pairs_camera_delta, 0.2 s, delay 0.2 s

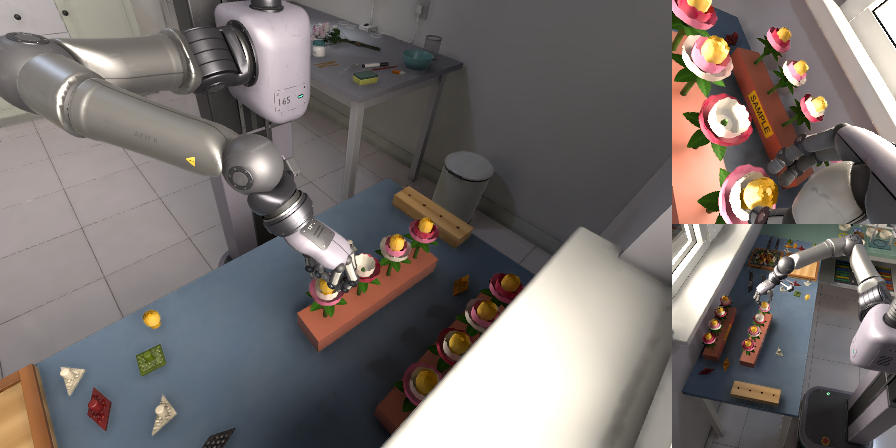R -12 79 489, -6 71 70, 92 30 -23, 28, tips 12 18 105, 20 59 106, 5 59 105, -8 35 50. Base. Camera 549, 6 -71 -70

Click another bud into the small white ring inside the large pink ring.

position x=+0 y=-8 z=-8 grip=+1 thumb thumb_x=+1 thumb_y=+0 thumb_z=+0 index index_x=-1 index_y=+0 index_z=+0 middle middle_x=+0 middle_y=+1 middle_z=+0 ring ring_x=+0 ring_y=-1 ring_z=+4
